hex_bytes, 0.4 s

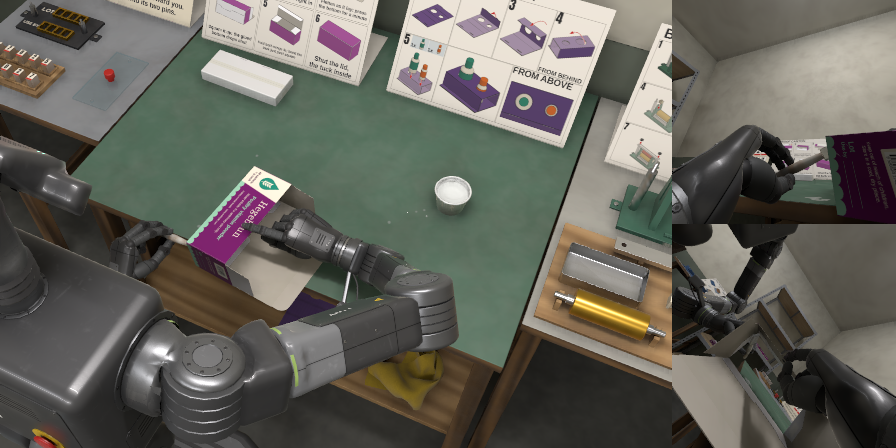R -105 1126 795, -67 54 51, -62 -78 1, 0, tips 32 78 95, 29 110 121, 5 40 64, -10 38 59, -22 37 54. L -309 1132 793, 67 18 72, 25 86 -45, 9, tips 15 -35 124, 24 -58 125, 6 -59 125, -10 -42 56, -22 -42 51. Base. Camera 1976, 1 81 59, 100 -1 0

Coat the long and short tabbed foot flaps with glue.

800800800800800800FFF80080080080080080080080080080080080080080080083B815811800800800FFF800800800800800800800800800800800800800800800800800800
